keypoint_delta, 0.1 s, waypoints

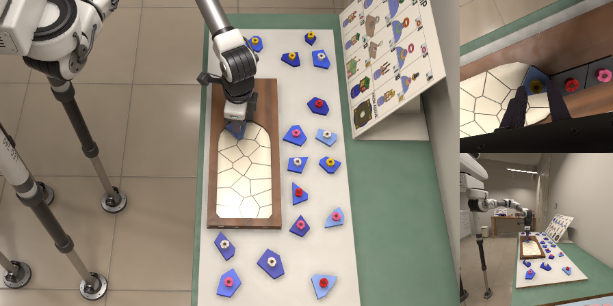R 13 1185 780, 0 100 1, 17 -1 99, 28. Base. Camera 1246, 0 86 50, 100 0 0

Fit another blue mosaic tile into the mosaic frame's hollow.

R608483491518501500483501500 B500500500
